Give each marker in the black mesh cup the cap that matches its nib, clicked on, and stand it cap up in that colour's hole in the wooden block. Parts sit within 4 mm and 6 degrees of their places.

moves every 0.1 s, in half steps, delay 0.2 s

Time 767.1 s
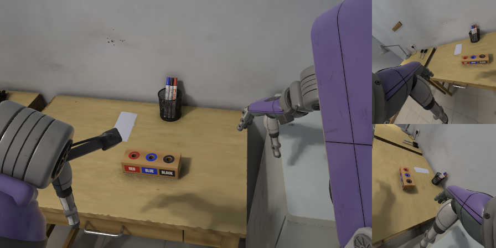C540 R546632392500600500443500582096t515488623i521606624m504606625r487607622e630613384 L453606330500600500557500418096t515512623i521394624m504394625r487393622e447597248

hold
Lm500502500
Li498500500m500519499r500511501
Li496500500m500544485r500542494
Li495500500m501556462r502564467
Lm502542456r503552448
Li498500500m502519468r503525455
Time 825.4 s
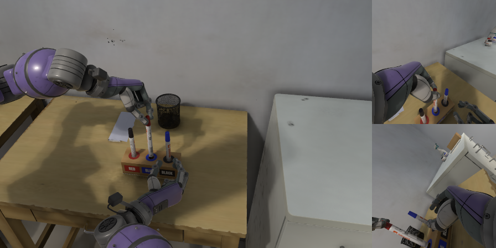C540 R491653390498500600600505502025t515527624i524567626m506566625r490540567e501619289 L478628407546586476452500412000t515464625i516442626m507455565r490458558e381617429

L498510499
L500508500
hold
hold
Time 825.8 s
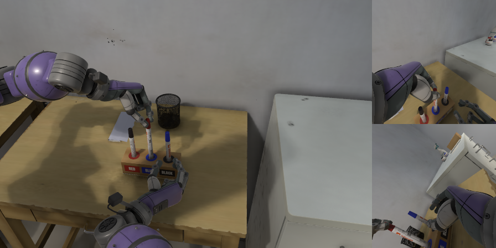C540 R491653390498500600600505502025t515527624i524567626m506566625r490540567e501619289 L478630407546586476453500412000t515464625i516442626m507455565r490458558e381618428

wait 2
L500512500
L500526500
L500534500
L500532500
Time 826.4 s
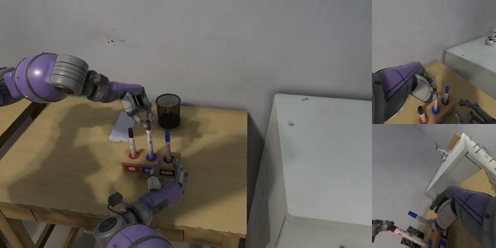C540 R491653390498500600600505502025t515527624i524567626m506566625r490540567e501619289 L478633407546586476452500412000t515464625i516442626m507455565r490458558e380619428

L500528500
L500520500
L500512500
hold
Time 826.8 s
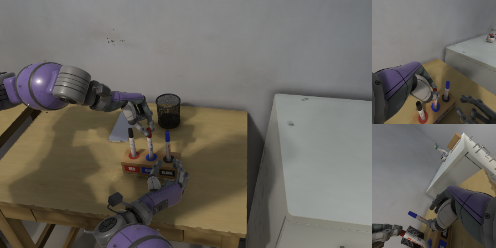C540 R491653390498500600600505502025t515527624i524567626m506566625r490540567e501619289 L478639407546586476453500412000t515464625i516442626m507455565r490458558e378622427

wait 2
Lt501494498i501505499
Lt500505501i499492502m500501501r500500501
Lt499525503i498476503m500502504r500501503
Lt499533502i498460499m499500504r500501505
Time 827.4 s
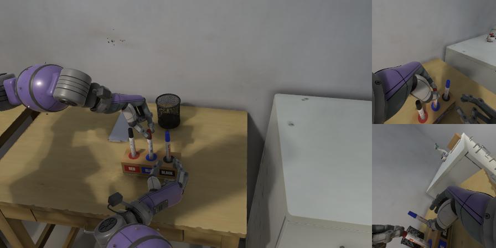C540 R491653390498500600600505502025t515527624i524567626m506566625r490540567e501619289 L478639407546586476453500412000t516464625i516441626m507455565r490458558e378622427

Lt500538498m499500505r500502507
Lt500529495i501480496m500500503r500501505
Li501487497m500500502r500501504
Lt500508498i501489497m500500504
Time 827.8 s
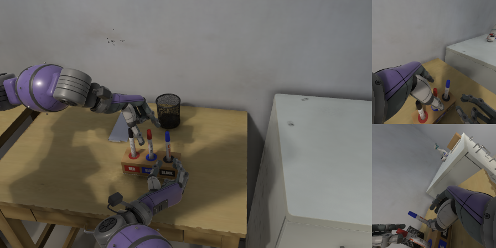C540 R491653390498500600600505502025t515527624i524567626m506566625r490540567e501619289 L478639407546586476453500412053t515500626i514406627m506456570r490460564e378622427

Lm500500503r500500501
hold
L500498500
R501500508 L496484502
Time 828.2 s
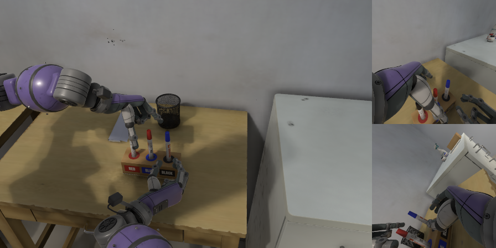C540 R491653390498500600600505502025t515527624i524567626m506566625r490540567e501619289 L478639407546586476453500412071t515512623i515396624m506456574r490460566e378622427

R501502520 L492466503t500499500i500502500e501476508
R500502524 L497456503502498504500t500494501i500507502
R500502521499500502500 L507462501504494511500t500488501i500511501
R501502514 L520478496507490519500t500486500i500515498
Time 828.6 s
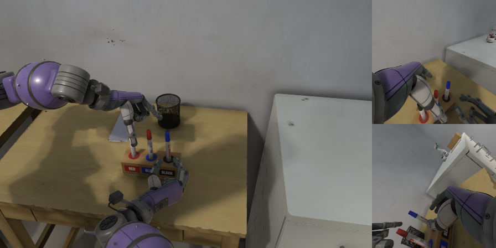C540 R491653392498500600600505502025t515527624i524567626m506566625r490540567e501620292 L477635408546586476453500412070t515511623i515396624m506457574r490460566e379618428

L526498494509488526500t500487495i500513494
R500500500 L531508492512486529500t500488489i500512487
L532512493511486530500t501488484i501511485
L531512492511486530500t501491487i501510489e582472478
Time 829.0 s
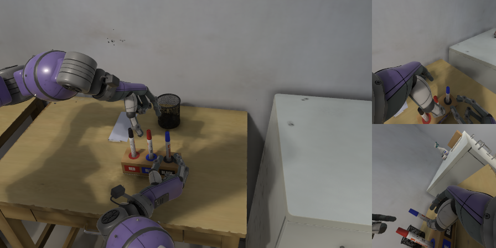C540 R491653395498500600600505502025t515527624i524567626m506566625r490540567e500620293 L480631407536592482458499409047t515496623i515412623m506457574r490460566e391616427

L531512492512486529500t501489492i501510495e578460477
L529510494511486528500t501490497i501509499e566458478
L528510495509488526500t501494499i501505500e565454474
L522508495509490521500t500498500i500504500e549466476
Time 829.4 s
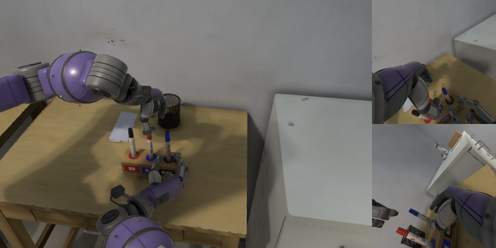C540 R491653395498500600600506502025t515527624i524567626m506566625r490540567e500620293 L486634406514599494469498405024t516481607i516427608m506456574r490460566e412609422

L515506497507492514500i500502500e535480480
L507504498503496508500
L503502500t500497500
Lt500499499i500502499r500500499
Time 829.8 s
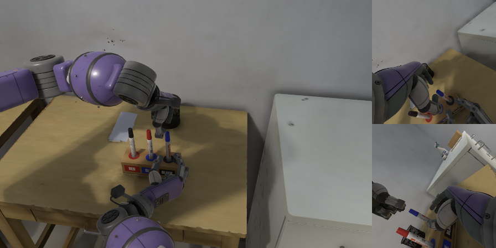C540 R491653395498500600600505502025t515527624i524567626m506566625r490540567e500620293 L490636406501600500476500403017t517477607i517432608m506457574r490460566e420604418

Li500501500
Lt500499499i500501499
Lt501497499i501503499m500500498r500500498
Lt500500501i500499500m500500501r500500501
Lt501499501m500500501r500500501
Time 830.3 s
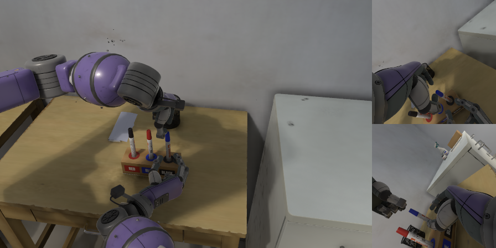C540 R491653395498500600600506502025t515527624i524567626m506566625r490540567e500620293 L490636405500600500476500403015t517475606i517434607m506457574r490460565e420604417

Lt500500501
R501500511 L500512500t500499500e497498503
R500498524 L498528499e496492505
R498498530 L498536499e492494506
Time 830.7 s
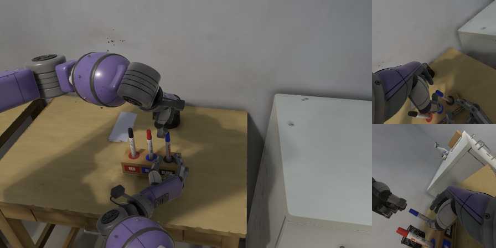C540 R491653395498500600600506502025t515527624i524567626m506566625r490540567e500620293 L490636405500600500476500403014t517474607i517433608m506457575r490460566e420604418

R498498527t500502500i500497500m500498500 L500536500e492490506
R498500524t500505500i500494500m500495500 L500532500e497492503
R500500521 L500526500e497494503
R501500514t500505500i500494500m500495500 L500516500e499498502
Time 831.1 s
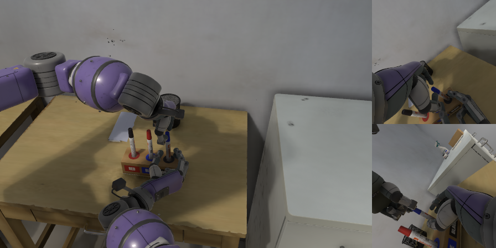C540 R491653400498500600600505502024t515527624i524566626m506566625r490540567e499620297 L490643405500600500476500403014t517473606i517433608m506457575r490460566e419602418

Rt500504500i500494500m500495500
Rt500504500i500494500m500495500
R500500500t500502500i500493500m500495500
Rt501511496i499494497m500495497r500500499
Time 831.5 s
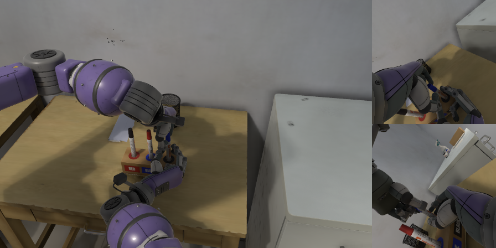C540 R491653403498500600600505502011t515533624i524558626m506559626r490540567e498620299 L490646405500600500476500403014t517473606i517433608m506457575r490460566e418602419

Rt503527489i497487494m499488493r500500497
Rt505539479i495481490m499483489
Rt505539479m499482490r500500497
R500506500i495480491r500500497
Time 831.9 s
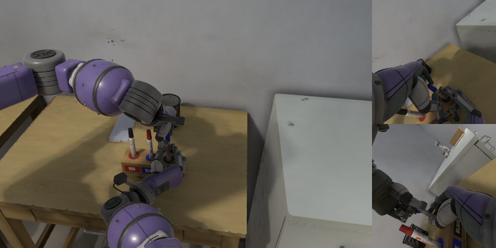C540 R491653403498500600600506502008t515534624i524556626m506557625r490540565e498620299 L490646405500600500476500403014t517473606i517433608m506457575r490460566e418602419

R500514500m501482490
R500520500i494480490r500500497
R498526499t505537480i495479490r500500497
R498526499497500500500
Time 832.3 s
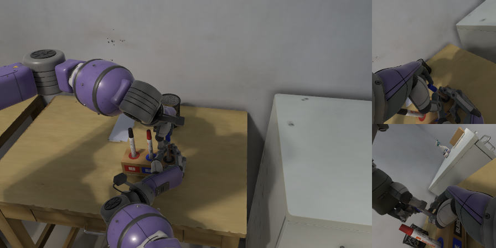C540 R491653403498499600600505502006t515536624i525556626m505557625r490540562e498621299 L490646405500600500476500403014t517473606i517433608m506457575r490460566e418602419

Rt502537480r500501497
R498520499
Rt499537480i498478489
Rt498537480r500501499
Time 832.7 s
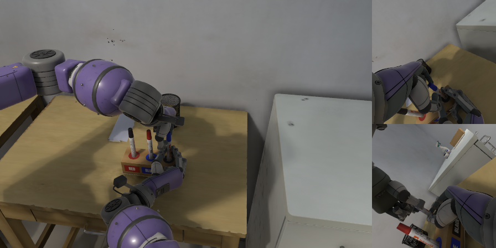C540 R491654403498499600600504502006t520536624i521557626m504557625r490540558e497622300 L490646405500600500476500403014t517473606i517433608m506457575r490460566e418602419

Rt501537480i498478490
hold
hold
hold
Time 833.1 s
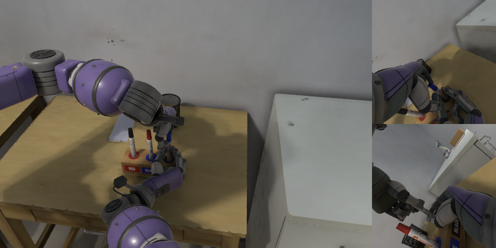C540 R491654403498499600600503502006t520536624i521557626m504557625r490542556e497622300 L490646405500600500476500403014t517473606i517433608m506457575r490460566e418602419

hold
L502502504
hold
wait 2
L506506502t500496500i500504500
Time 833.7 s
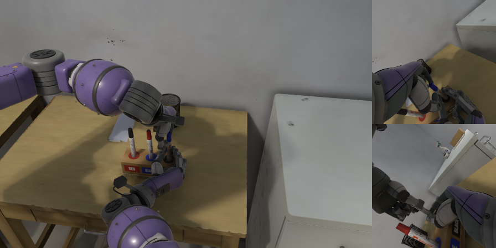C540 R491654403498499600600503502006t521536624i521557626m504557625r490542556e497622300 L490646405500600500476500403014t517473606i517433608m506457575r490460566e418602419

L509508502t500495500i500505500
L507506501
Li500505500
Li500505500
Lt500499500i500505500
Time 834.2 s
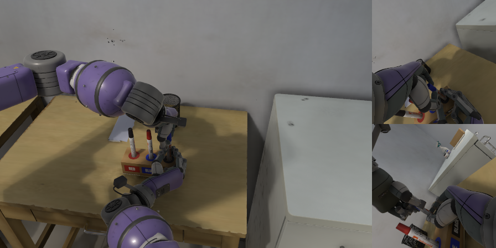C540 R491654403498499600600503502006t521536624i521557626m504557625r490542556e497622300 L491647406500600500476500403008t517469607i518437608m506457575r490460566e419602418

Lt501497500i501505500
Lt501501500i501505500
Lt500501500i500501500
Lt501495497i501505497m500500498r500500499
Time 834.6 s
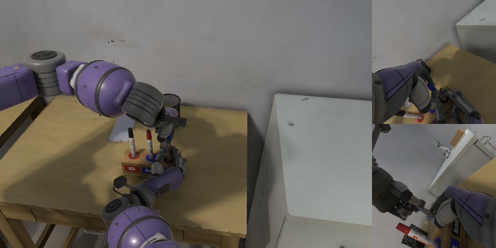C540 R491654403498499600600503502006t521536624i521557626m504557625r490542556e497622300 L491647405500600500476500403003t517467607i518442608m506457575r490460566e419602418

L502496501t501488494i502509493m500500497r500500497
L502488501t502484492i503513491m500500497
L502482501m500500497r500500497
L502478501t502485492i503515491m500500497r500500497e502476501
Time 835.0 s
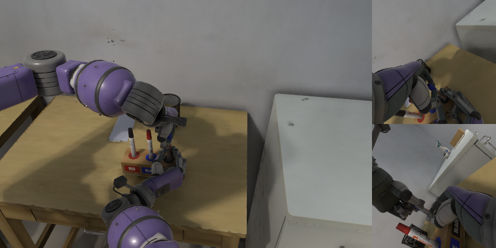C540 R491654403498499600600503502006t521536624i521557626m504557625r490542556e497622300 L491647406500600500476500403002t518466606i519443608m506456572r490460564e419602418

L502480501t501485492m500500497
L500498503500500500500m500500497r500500497
Lm500500497r500499497
hold
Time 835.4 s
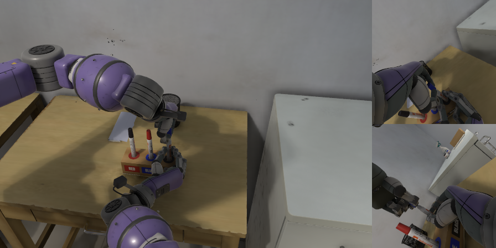C540 R491654403498499600600503502006t521536624i521557626m504557625r490542556e497622300 L491643406500600500476500403000t517465606i519444608m506456568r490460561e419599418

Lm500500497r500499497
hold
hold
L502488501t502489494i502512493m500499498r500499499e503480500
L502476501t502491495i502510494e502464501
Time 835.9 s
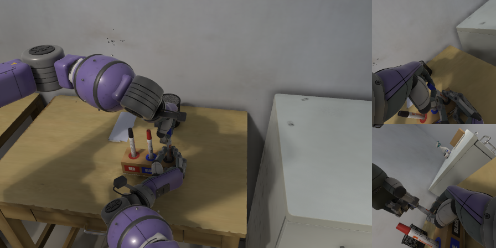C540 R491654403498499600600503502006t521536624i521557626m504557625r490542556e497622300 L491644406500600500476500403000t517465606i519444608m507456565r490459557e419599419

L502468501t502493496i501509495r500498499e499454502
L502470501t502494497i498508495e501458498
L502480501t502494498i501507496e501474498
L502494501t501495498e500492500
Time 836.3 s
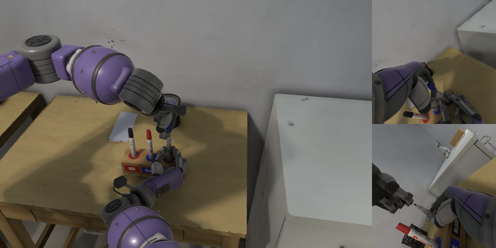C540 R491654403498499600600503502006t521536624i521557626m504557625r490542556e497622300 L491638406500600500476500403001t517465606i519444608m507455563r490457555e419591419

Li501507497e500498500
Li500506497
hold
Lt501495498
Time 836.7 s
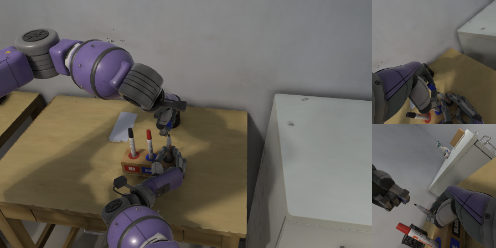C540 R491654403498499600600503502006t521536624i521557626m504557625r490542556e497622300 L491637406500600500476500403001t518466606i519444608m507455563r490456555e419589419

R497516500t500529487i499483493m501486493r500501500 L499502504
R497508500t500510497i500494498m500495498 L489502522
R498500499t500499500i499500500m499500500r500499500e503490500 L476502543t500495498
R498496499t499499500i498501500m499501500r500499500 L462502565500500497500
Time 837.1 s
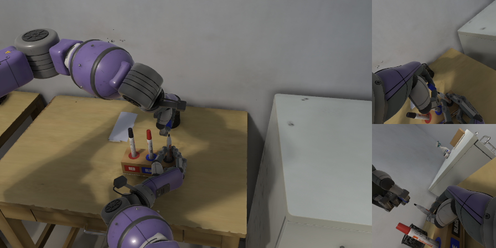C540 R491654403498499600600504502007t521536624i523557626m506557625r490542556e497622300 L490637406500600500476500403002t518466606i518444608m507455563r490456555e419589419

Rt500499500i499502500m499502500 L451506582
Rt500499499i500503499m500502499 L448524585
Rt499495499i500507499m500505499r500500502 L452544580e431516528
Rt497493500i501508500m501508500r500499505 L457564571501500498500e436522522
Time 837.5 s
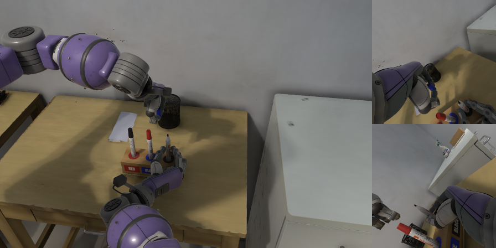C540 R491654403498500600600505502012t521533624i521560626m504560625r490542556e498621299 L481639423501600500476500403002t518466607i518444608m507455563r490456555e404591427

R501500496t496495501i502506500m501506501r500498506 L462578562e447532515
R501500477i502502500m501503501r500499506 L465584557e454534511
R495502456t497500501m501500500r500500505 L466588555e459534507
R466498457t498500500 L471588549500500497500e468534504
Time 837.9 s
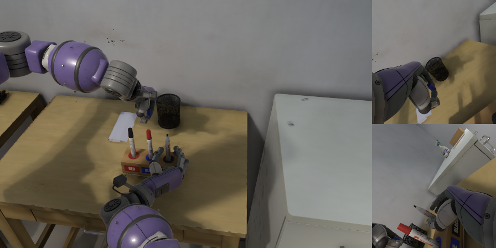C540 R491654401498500600600505502025t517527624i523567625m505567626r490540562e498621298 L473654437502600500476501403002t518466607i518444608m507455563r490456555e392597431

R431498475r500500502 L477584539e477530502
R408498500 L486568522
R405498516 L495548506
R422496517 L500532500
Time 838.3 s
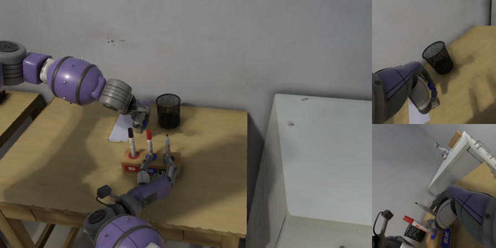C540 R479654396498500600600505502025t515527624i523567625m506567625r490540565e497624298 L468671445503600500476501403002t518466607i518444608m507455563r490456555e387603431

R444498513e472534521 L501526498
R472498508e483524504
hold
R500500500
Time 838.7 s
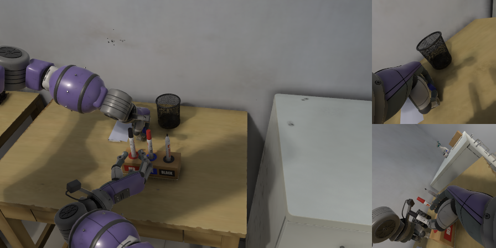C540 R466653398498500600600505502025t515527624i523567625m506567625r490540566e491631303 L468676445503600500476501403002t518466607i518444608m507455563r490456555e388606430

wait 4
L498500499
hold
hold
hold
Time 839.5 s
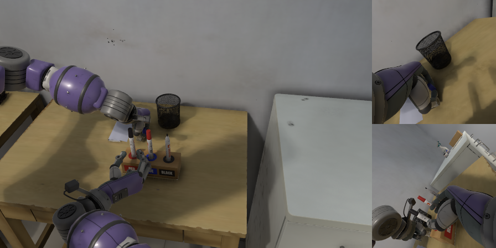C540 R466653398498500600600505502025t515527624i523567625m506567625r490540566e491631303 L468676445503600500476501403002t518466607i518444608m507455563r490456555e388606430

Lt500498499i500503498
Lt499500500i500501500
Lt500501500i500499500
Lt500502500i500499500
Lt501503500i500498500
Lt500503500i499497500
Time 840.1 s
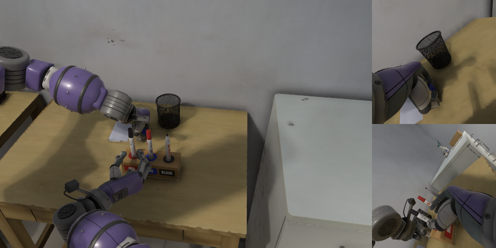C540 R466653398498500600600505502025t515527624i523567625m506567625r490540566e491631303 L468676444503600500476501403003t517467607i518443609m507455563r490456555e388606430

Lt500508500i499490499m500501504r500502504
Lt499505500i499491499m500501507r500503506
Lt500502499i500494499m500502507r500502507
Li500499500m500500506r500501506
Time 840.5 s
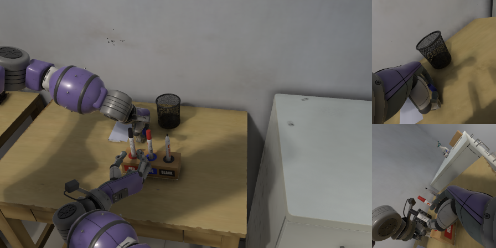C540 R466653398498500600600505502025t515527624i523567625m506567625r490540566e491631303 L468676444503600500476501403012t518473607i518436608m507456565r490458557e388606430

Lt500499500m500500505r500501505
hold
hold
hold
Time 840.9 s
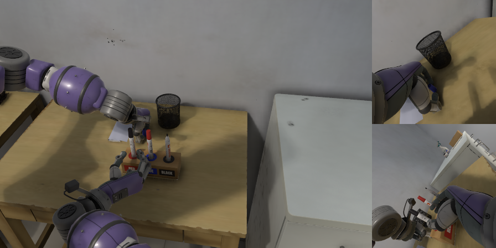C540 R466653398498500600600505502025t515527624i523567625m506567625r490540566e491631303 L468676444503600500476501403014t518474606i517433608m507457572r490460564e388606430

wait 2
L500488500
L500468500
L500444494
L500426484
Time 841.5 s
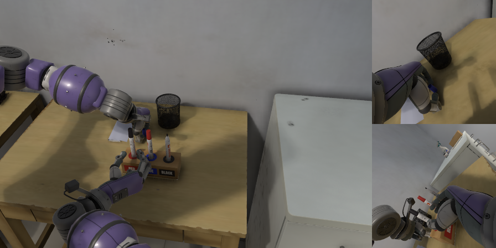C540 R466653398498500600600505502025t515527624i523567625m506567625r490540566e491631303 L468674445503600500476501403014t517474607i517433608m507457574r490460566e388605431

L498416472
L497414461e503462503
L496412452500500503500e506456502
L497412448
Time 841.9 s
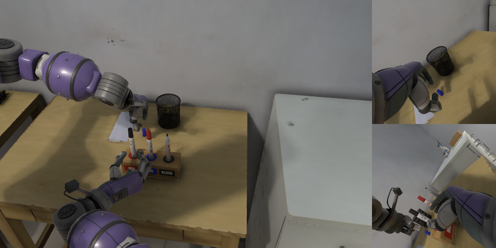C540 R466653398498500600600505502025t515527624i523567625m506567625r490540566e491631303 L467659440503600500476501403014t517474607i517433608m507457574r490460566e386601431

L496420441
L496428431499500504500
L496450422
L496474415e540482490
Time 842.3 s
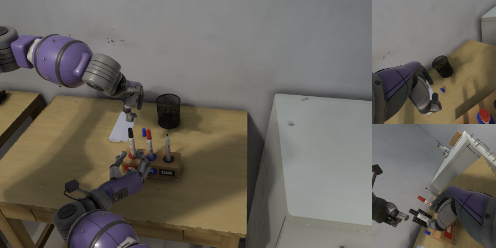C540 R466653398498500600600505502025t515527624i523567625m506567625r490540566e491631303 L466641429502600501476501403014t517474607i517433608m507457574r490460566e388593432

L496492422e540472487
L497498439500500503500e533468489
L499500465e519474493
hold
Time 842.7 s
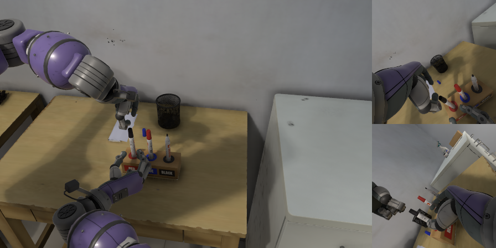C540 R466653398498500600600505502025t515527624i523567625m506567625r490540566e491631303 L465636411501600501476501403014t517474607i517433608m507457574r490460566e397586429

L498500496
L500502500499500502500
L500500500
hold
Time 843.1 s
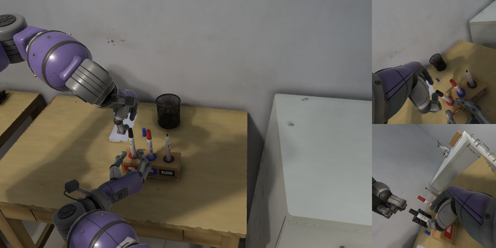C540 R466653398498500600600505502025t515527624i523567625m506567625r490540566e491631303 L465636409500600501476501403014t517474607i517433608m507457574r490460566e398585429

hold
R501498514 L500516500
R501498527e490512512 L501532498498500499500
R500498531e487518510 L500538500
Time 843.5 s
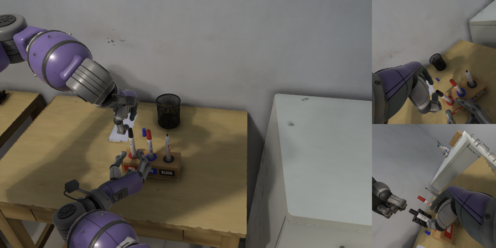C540 R466653399498500600600505502025t515527624i523567625m506567625r490540566e491631303 L465636409500600500476500403014t517474607i517433608m507457574r490460566e398585429

R498500527t500503500i500497500m500497500e486518507 L500534500
R498498524t500505500i500495500m500495500e486514507 L500530500
R499500520i500495500e488512505 L500526500
R500500513t500504500i500495500m500495500 L500514500
